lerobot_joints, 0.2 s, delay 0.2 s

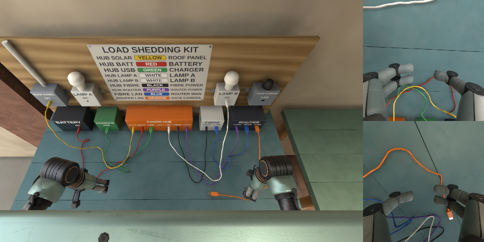R joints -25 11 115 10 -90 -151, 281 -277 59, 0 0 -100, -91 41 0, 36, tips 0 -27 130, 12 26 131, -12 26 130. L joints -31 32 118 27 -84 -75, 261 341 77, 0 0 -100, 0 100 0, 36, tips 0 27 129, 12 -26 130, -12 -26 130. Torso joints 910. Base. Head 0 58. Camera 119 2 817, 52 0 -85, 0 -100 0
{"right_j1.pos": -24.9, "right_j2.pos": 10.9, "right_j3.pos": 115.5, "right_j4.pos": 9.8, "right_j5.pos": -89.9, "right_j6.pos": -151.4, "right_grip.pos": 29, "right_thumb_x.pos": 0.0, "right_thumb_y.pos": -27.1, "right_thumb_z.pos": 129.7, "right_index_x.pos": 11.5, "right_index_y.pos": 26.1, "right_index_z.pos": 130.5, "right_middle_x.pos": -11.5, "right_middle_y.pos": 26.4, "right_middle_z.pos": 130.5, "left_j1.pos": -30.6, "left_j2.pos": 31.5, "left_j3.pos": 118.4, "left_j4.pos": 26.9, "left_j5.pos": -84.5, "left_j6.pos": -75.5, "left_grip.pos": 29, "left_thumb_x.pos": 0.0, "left_thumb_y.pos": 27.3, "left_thumb_z.pos": 129.2, "left_index_x.pos": 11.5, "left_index_y.pos": -26.0, "left_index_z.pos": 130.5, "left_middle_x.pos": -11.5, "left_middle_y.pos": -26.3, "left_middle_z.pos": 130.4, "t1.pos": 910.1, "forward.pos": 0.0, "left.pos": 0.0, "turn_left.pos": 0.0, "pan.pos": 0.0, "tilt.pos": 58.5}

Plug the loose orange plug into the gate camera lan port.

{"right_j1.pos": -26.3, "right_j2.pos": 7.8, "right_j3.pos": 116.8, "right_j4.pos": 6.9, "right_j5.pos": -90.6, "right_j6.pos": -156.5, "right_grip.pos": 29, "right_thumb_x.pos": 0.0, "right_thumb_y.pos": -27.1, "right_thumb_z.pos": 129.7, "right_index_x.pos": 11.5, "right_index_y.pos": 26.3, "right_index_z.pos": 130.2, "right_middle_x.pos": -11.5, "right_middle_y.pos": 26.3, "right_middle_z.pos": 130.5, "left_j1.pos": -30.7, "left_j2.pos": 31.6, "left_j3.pos": 118.5, "left_j4.pos": 27.0, "left_j5.pos": -84.4, "left_j6.pos": -75.4, "left_grip.pos": 29, "left_thumb_x.pos": 0.0, "left_thumb_y.pos": 27.2, "left_thumb_z.pos": 129.2, "left_index_x.pos": 11.5, "left_index_y.pos": -26.1, "left_index_z.pos": 130.4, "left_middle_x.pos": -11.5, "left_middle_y.pos": -27.3, "left_middle_z.pos": 130.3, "t1.pos": 910.1, "forward.pos": -0.2, "left.pos": 0.0, "turn_left.pos": 0.0, "pan.pos": -0.1, "tilt.pos": 58.3}
